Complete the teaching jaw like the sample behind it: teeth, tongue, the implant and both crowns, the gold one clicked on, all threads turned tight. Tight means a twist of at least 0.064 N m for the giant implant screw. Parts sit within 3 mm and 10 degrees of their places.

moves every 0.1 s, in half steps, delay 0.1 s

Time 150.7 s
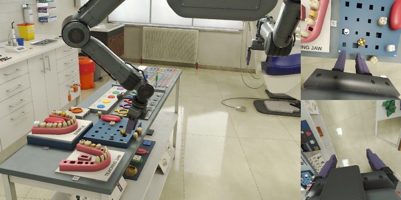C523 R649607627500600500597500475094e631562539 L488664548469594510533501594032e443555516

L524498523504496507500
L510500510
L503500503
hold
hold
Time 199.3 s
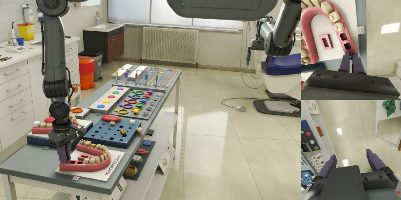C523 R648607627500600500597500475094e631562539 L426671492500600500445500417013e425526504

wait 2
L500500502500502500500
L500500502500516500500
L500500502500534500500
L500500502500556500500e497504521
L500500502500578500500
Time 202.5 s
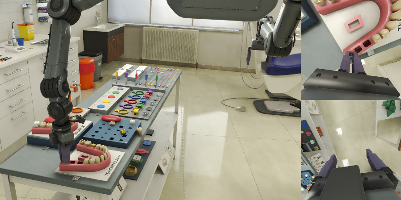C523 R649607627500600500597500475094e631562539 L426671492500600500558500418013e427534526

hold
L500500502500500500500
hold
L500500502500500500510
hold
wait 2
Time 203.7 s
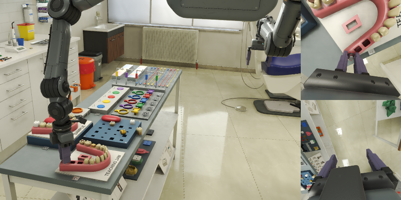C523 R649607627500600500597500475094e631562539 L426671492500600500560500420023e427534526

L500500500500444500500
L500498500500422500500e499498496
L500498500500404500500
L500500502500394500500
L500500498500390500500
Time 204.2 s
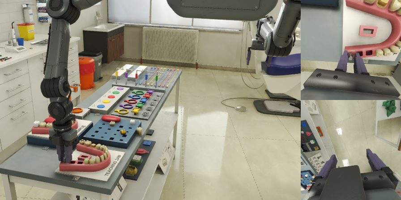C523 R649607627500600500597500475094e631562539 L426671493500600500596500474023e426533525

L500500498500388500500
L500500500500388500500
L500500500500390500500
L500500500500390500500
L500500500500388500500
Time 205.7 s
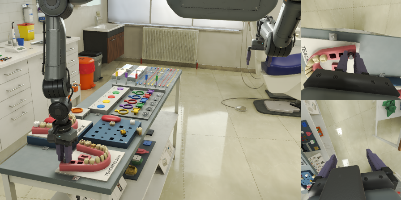C523 R649607627500600500597500475094e631562539 L426671492500600500401500514023e424528511

L500500500500388500500
L500500500500392500500e501496485
L502500500500402500500
L500500500500418500500
L500500500500440500500
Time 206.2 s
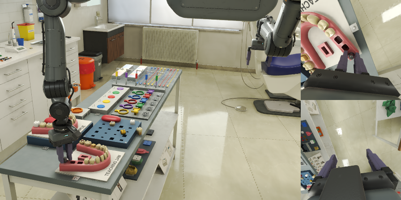C523 R649607627500600500597500475094e631562539 L426671492500600500431500428023e424527505

L500500500500462500500
L500500500500482500500
L500500500500496500493
hold
hold
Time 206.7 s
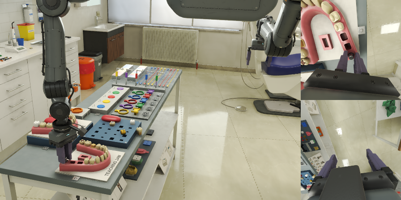C523 R649607627500600500597500475094e631562539 L426671492500600499445499416023e425526504

hold
L500500502500500500494
hold
L500500502502502500495
L500500502502516500500
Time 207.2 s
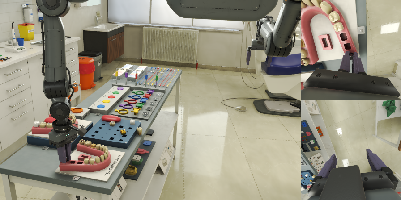C523 R648607627500600500597500475094e631562539 L426671492500600500444500417013e425526504

L500500502500534500500
L500500502500556500500
L500500502500578500500
L500500502500596500500
L500500502500606500500
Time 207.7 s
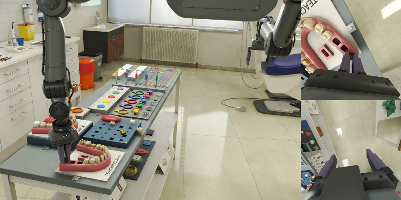C523 R648607627500600500597500475094e631562539 L426671492500600500411500454013e424527507

L500500502500610500500
L500500502500612500500
L500500502500612500500
L501500504500612500500
L501500504500610500500
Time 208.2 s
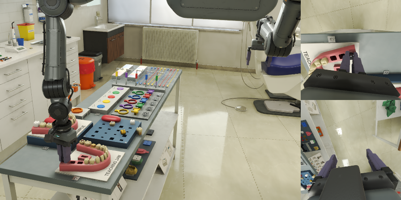C523 R648607627500600500597500475094e631562539 L425671492500600500422500563013e424529513

L500500502500610500500e501508524
L500500502500612500500
L500500502500612500500
L500500502500610500500
L500500502500610500500
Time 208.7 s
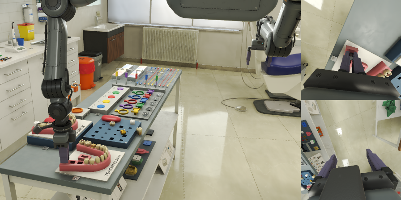C523 R648607627500600500597500475094e631562539 L425671492500600500515500599013e425530518

L500500502500612500500
L500500502500612500500
L500500502500612500500
L500500502500612500500
L500500502500612500500
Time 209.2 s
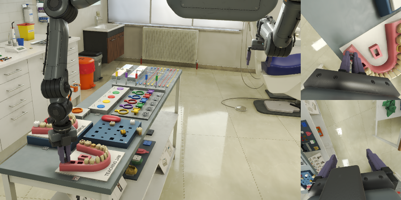C523 R649607627500600500597500475094e631562539 L426671492500600500594500535013e426532522

L500500502500610500500
L500500502500610500500
L500500502500610500500e506508519
L500500502500598500500
L500500502500582500500
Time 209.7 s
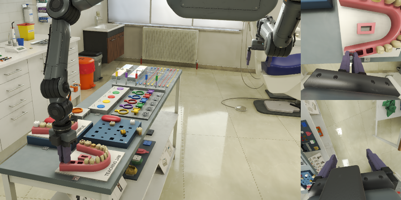C523 R649607627500600500597500475094e631562539 L426671492500600500579500439013e427534526

L500500502500560500500
L500500502500538500500
L500500502500518500500
hold
hold
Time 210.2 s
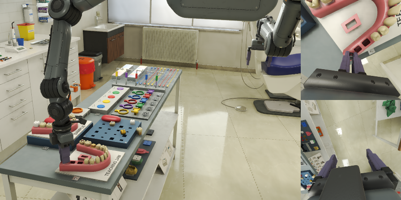C523 R648607627500600500597500475094e631562539 L426671492500600500555500417013e427535527

L500500502500498500510
hold
hold
hold
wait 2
L500500498500496500500
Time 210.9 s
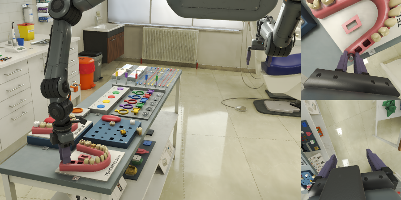C523 R649607627500600500597500475094e631562539 L426672493500600500556500417023e427535527

L500500498500484500500
L500500500500468500500
L500500500500444500500
L500500500500422500500
L500500498500404500500
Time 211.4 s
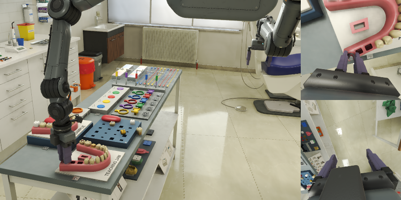C523 R649607627500600500597500475094e631562539 L426672492500600500585500447023e427534525

L500500500500394500500
L500498500500390500500
L500498500500388500500
L500500500500388500500
L502502500500388500500
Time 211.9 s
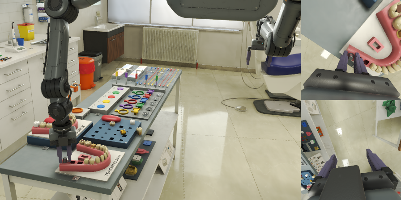C523 R648607627500600500597500475094e631562539 L425671493500600500589500545023e426532521

L502500500500388500500
L500500498500390500500e498496492
L498500500500390500500
L500500502500388500500
L500500498500388500500
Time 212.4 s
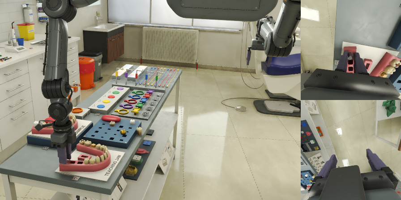C523 R649607627500600500597500475094e631562539 L426672493500600500515500599023e425531518

L500500498500388500500
L500500500500390500500
L500500500500390500500
L500500500500388500500
L500500500500388500500
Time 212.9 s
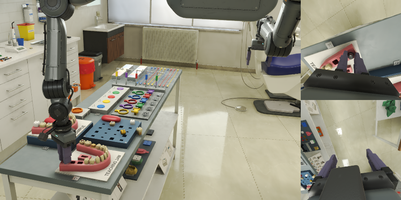C523 R649607627500600500597500475094e631562539 L426672492500600500421500562023e424529514

L500500500500390500500
L500500500500390500500e501496485
L500500500500388500500
L500500500500390500500
L500500498500402500500
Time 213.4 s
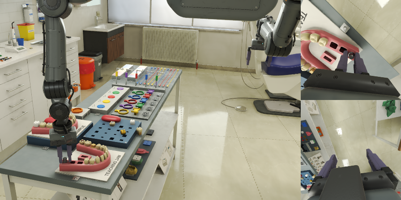C523 R649607627500600500597500475094e631562539 L426672492500600500412500453023e425527507

L500500500500418500500
L500500502500442500500
L500500500500464500500
L500500500500482500500
L500500500500494500493
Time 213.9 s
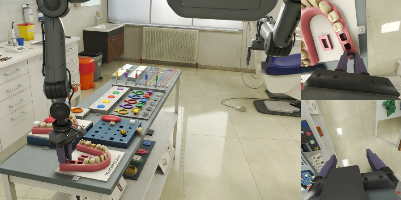C523 R648607627500600500597500475094e631562539 L426672492500600499445499417023e425527503

hold
hold
hold
L500500500500500500493
hold
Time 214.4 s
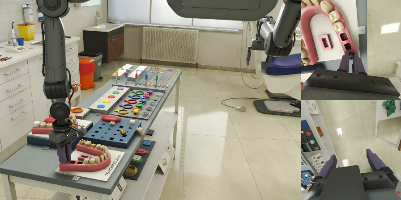C523 R648607627500600500597500475094e631562539 L425672492500600499445499416013e425527503

L502500502500500500495
hold
L502500502502504498500
L502500502502516500500
L502500502500532500500
L502500502500556500500
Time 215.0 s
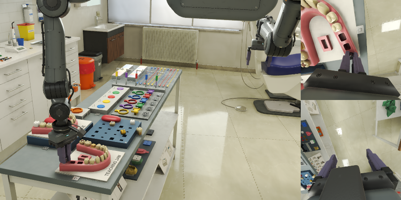C523 R648607627500600500597500475094e631562539 L425672492500600500438500421013e425527503

L502500502500578500500
L502500502500596498500e497506531
L500500502500608500500
L500500502500612500500
L500500502500612500500
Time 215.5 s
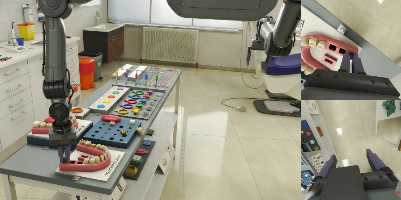C523 R648607627500600500597500475094e631562539 L426672492500600500400500504013e424528510

L500500502500612500500
L500500502500612500500
L500500502500612500500
L500500502500612500500
L500500502500612500500
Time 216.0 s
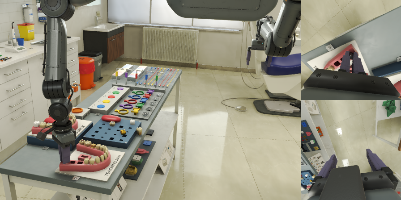C523 R648607627500600500597500475094e631562539 L426672492500600500445500584013e425529514

L500500502500610500500
L500500502500610500500
L500500502500612500500
L500500502500612500500
L500500502500612500500e505510521
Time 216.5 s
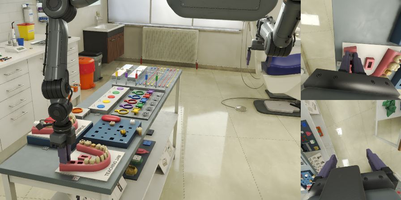C523 R648607627500600500597500475094e631562539 L426672492500600500555500584013e425531519

L500500502500612500500
L501500504500612500500
L501500504500612500500
L502500502500612500504
L502500500500612500500
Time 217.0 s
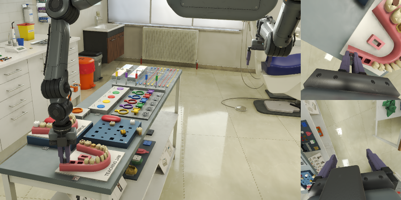C523 R648607627500600500597500475094e631562539 L426672493500600500600500494013e427533524

L502500498500610498500
L500500500500598498500
L500500500500584500500
L498500498500560500500
L498500500500538500500
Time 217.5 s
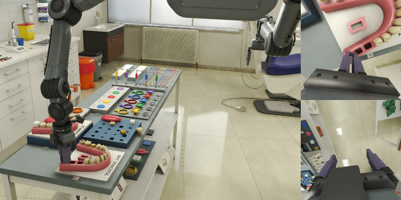C523 R649607627500600500597500475094e631562539 L426672492501600500563500422013e428535526

L498500500500518500500
hold
hold
L498500500500502500511
hold
hold
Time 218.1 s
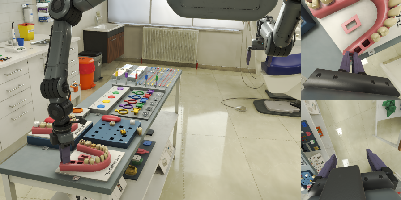C523 R649607627500600500597500475094e631562539 L426672492501600500556500417013e428535527

hold
hold
hold
hold
hold
L502484502
